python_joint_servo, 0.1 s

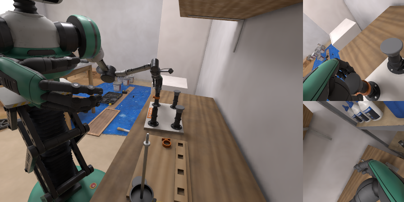R joints 17 16 -4 134 51 -71 94, 459 -52 410, 17 99 -3, 91 -17 -39, 96, tips 15 -12 123, 21 106 124, 4 106 125, -13 107 122, -28 104 102. L joints -19 34 43 113 4 -107 77, 228 628 143, 1 1 -100, 34 -94 0, 48, tips 15 -15 124, 21 -78 126, 4 -78 125, -12 -79 122, -28 -81 110. Torso joints 316. Base. Camera 748 -215 503, -51 75 -42, 80 59 9
right.servo_j([0.302, 0.276, -0.067, 2.336, 0.883, -1.240, 1.647])
right.gripper.move(0.096)
right.move_thumb(0.015, -0.012, 0.123)
right.move_index(0.021, 0.106, 0.124)
right.move_middle(0.004, 0.106, 0.125)
right.move_ring(-0.013, 0.107, 0.122)
right.move_little(-0.028, 0.104, 0.102)
left.servo_j([-0.324, 0.587, 0.756, 1.971, 0.062, -1.870, 1.336])
left.gripper.move(0.048)
left.move_thumb(0.015, -0.015, 0.124)
left.move_index(0.021, -0.078, 0.126)
left.move_middle(0.004, -0.078, 0.125)
left.move_ring(-0.012, -0.079, 0.122)
left.move_little(-0.028, -0.081, 0.110)
torso.move(0.316)
base.move(0.000, 0.000, 0.000)

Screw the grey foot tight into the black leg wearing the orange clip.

left.servo_j([-0.321, 0.589, 0.761, 1.965, 0.075, -1.869, 1.323])
left.gripper.move(0.041)
left.move_thumb(0.015, -0.019, 0.124)
left.move_index(0.021, -0.073, 0.126)
left.move_middle(0.004, -0.074, 0.125)
left.move_ring(-0.012, -0.075, 0.122)
left.move_little(-0.028, -0.078, 0.110)
